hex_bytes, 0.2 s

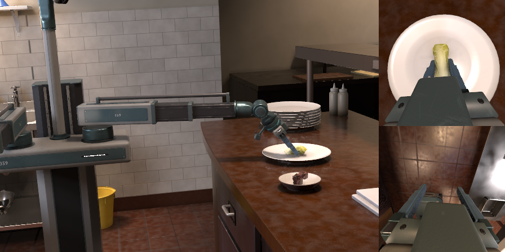R -641 618 1370, 0 100 0, -99 0 -15, 80. L 413 572 2099, 60 80 7, 11 0 -99, 32. Camera 1521, -1 21 98, 100 5 0

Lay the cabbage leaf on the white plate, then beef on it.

8008008008008008000007EF8048087F87EF7F319F
